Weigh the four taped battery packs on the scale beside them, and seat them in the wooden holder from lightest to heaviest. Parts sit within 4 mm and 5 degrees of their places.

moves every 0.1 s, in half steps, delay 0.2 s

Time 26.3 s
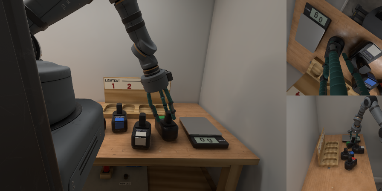C517 R521567384534593510480518404056e467451355

R500500500500500500460
R500500500500500500460
R500500500500500500490
R498500501500500500490
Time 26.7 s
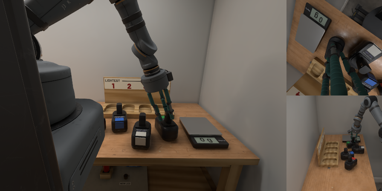C517 R521567384534593510480518404042e467451355

R498500501500500500490
hold
hold
hold
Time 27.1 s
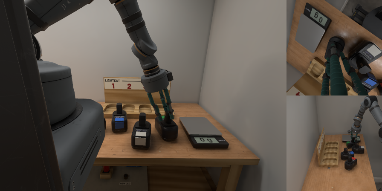C517 R521567384534593510480518404042e467451355

R505476502500498500500
R515452504500494500500
R540434511502484499500
R556434513502476499500
R565450516502468499500
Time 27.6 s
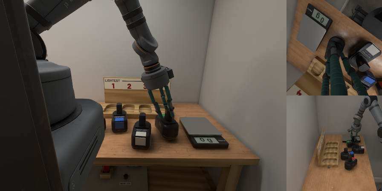C517 R522561385533594510483517403042e469444355

R563472515502464499500
R559486512503464497500
R557488512503464497500
R553490512503464497500
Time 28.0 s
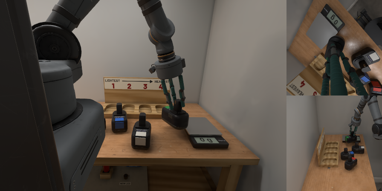C517 R535553387529594518506517402042e481440354

R553490512503462497500
R553490512503462497500
R552488510503464497500
R554488510503466497500
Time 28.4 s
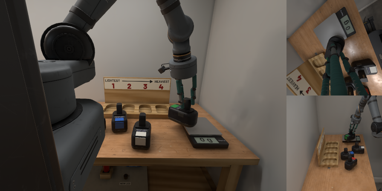C517 R546553390523594526532518407042e492442353

R555490511501466497500
R559494512501466497500
R562498513503468497500
R550508509504476498500
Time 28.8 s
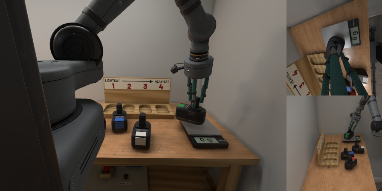C517 R557552392516594531556518419042e504447352

R533514506502486499500
R515510504
R505500502
R500494500502500499500
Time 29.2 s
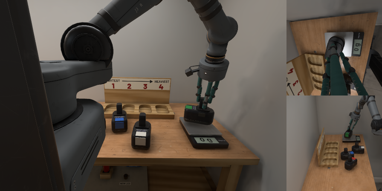C517 R567554394511593534568518429042e514452352

hold
hold
R499496498
hold
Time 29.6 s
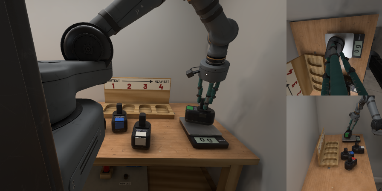C517 R568554394511593534568518429042e514452352

hold
hold
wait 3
R498502494
R498508490501502502500
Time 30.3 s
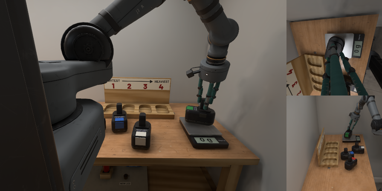C517 R567555394511593534568518429042e514452352

R499510492
R500508496
R499506498
R499508498500500500521
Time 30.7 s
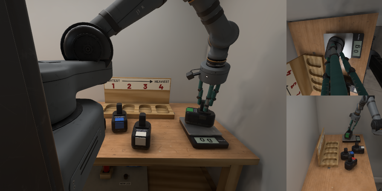C517 R568557393511593534567518428042e515453352

hold
hold
hold
hold
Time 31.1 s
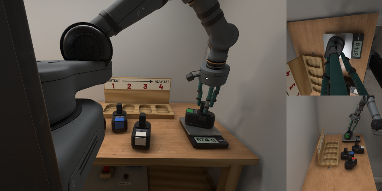C517 R568558393511593534567518428058e515454352

hold
hold
hold
hold
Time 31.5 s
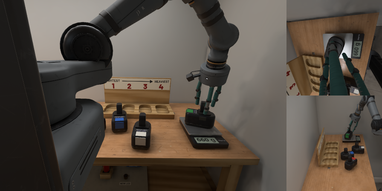C517 R567558393511593534567518428063e515454352

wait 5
R500500500500500500460
R500500500500500500460
R500500500500500500460
R500500500500500500460
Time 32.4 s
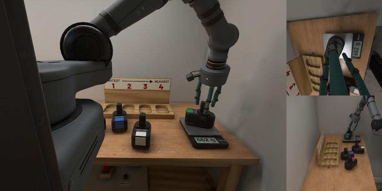C517 R567558393511593534567518428059e515454352

R500500500500500500460
R498500501500500500460
R498500501500500500490
R498500501500500500490
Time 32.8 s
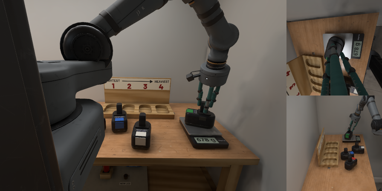C517 R567558393511593534567518428042e515454352

R500500500500500500490
hold
hold
hold
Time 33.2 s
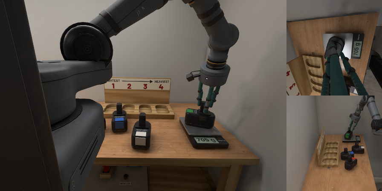C517 R567558393511593534567518428042e515454352

R486480502500498500500
R469462504500494500500
R438460513502482499500
R413472515502472499500
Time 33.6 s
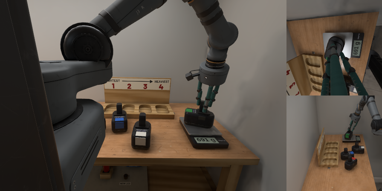C517 R565555394510594533569518429042e512451352

R401486518503466501500
R406494519501464502500
R406498519501464502500
R407502516501466502500
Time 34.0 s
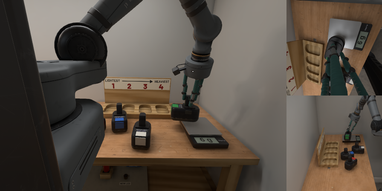C517 R543552398501593536585518450042e502445353

R417524514503474501500
R437548510501482502500
R465554504
R487544501501496502500
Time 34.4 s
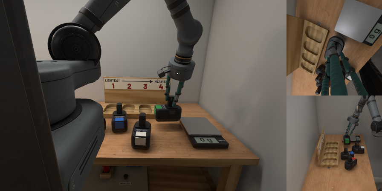C517 R528558400496593536592518465042e496445356

R499526498
R499516498
R499508498
R500510500500500500521
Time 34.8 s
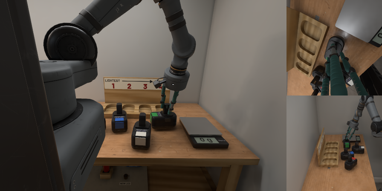C517 R526566400495593536592518467042e498450358

hold
hold
hold
hold
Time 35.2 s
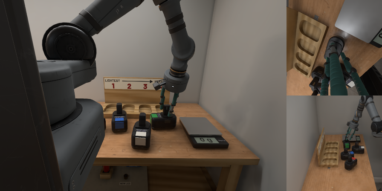C517 R526567400495593536593518467061e499450358

hold
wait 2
R497476499
R494450496
R477440477498504501500
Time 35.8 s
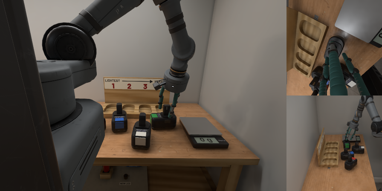C517 R526566400495593536592518467063e498449358

R457444455498506501491
R441460438498510501500
R431480430498514501500
R427492425498516501500
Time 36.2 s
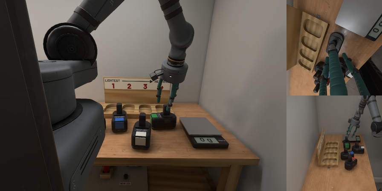C517 R520554394496593536591518463060e486439351

R427498425496516502500
R427502425496514502500e430484464
R431506430496512502500e432492464
R446508445496508502500e449498472
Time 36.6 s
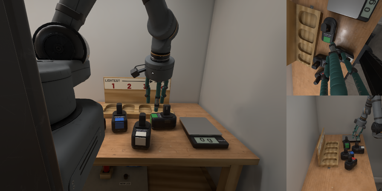C517 R505552378501594535586517453054e471434342

R464508461496504502500e468498481
R483508481496502502500e485502491
R495506493e495502498
Re497504499
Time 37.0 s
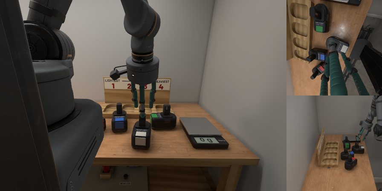C517 R495553368502594534584517448054e463434337

hold
hold
hold
hold
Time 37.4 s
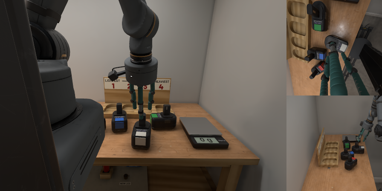C517 R494554368502594534584517448054e462434337

hold
R499514503
R501532508
R504544514
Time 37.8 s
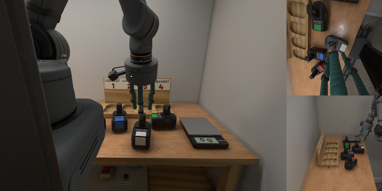C517 R494555368502594533584517448054e463435337

R503546516
R502538514
R499526509
R500514504
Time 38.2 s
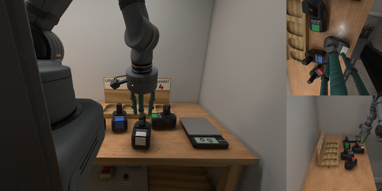C517 R495563370501594533584517448054e470441339

hold
hold
R500498500500500500460
R500500500500500500460
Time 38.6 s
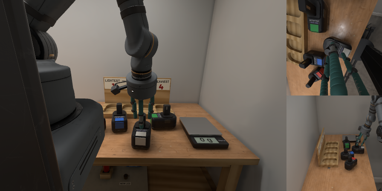C517 R495566371502594533584517448054e470442340

R500500500500500500460
R500500500500500500460
R500500500500500500462
hold
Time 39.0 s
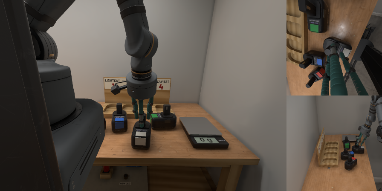C517 R495566371502594533584517448034e470442340

hold
hold
hold
hold
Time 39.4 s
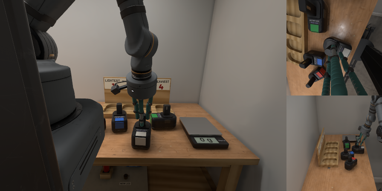C517 R495566371502594533584517448033e470442340

R503474501
R505444502
R510412504e446452490
R517394504502502499500e433456485
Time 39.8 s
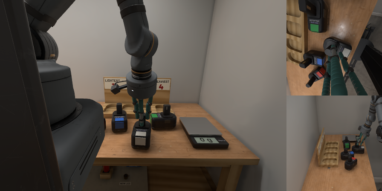C517 R495560372502595533584516448033e468438340

R532392508502504499500e446468490
R553404517501504497500
R575422527501506497500
R590434531502510499500
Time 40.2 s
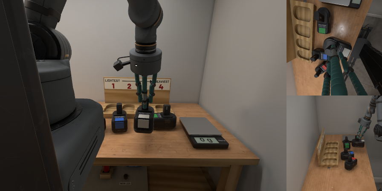C517 R500542373502595533583517446033e458431339

R597456533502512499500
R602476535501512497500
R603490538503514497500
R603498537503514497500
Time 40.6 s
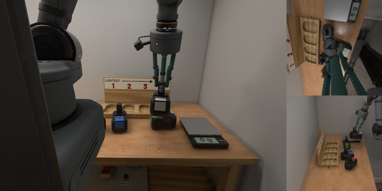C517 R519531380503595531579517441033e469433343

R602510535501514497500
R599524534502512499500
R592546532502510499500
R584562529501510497500
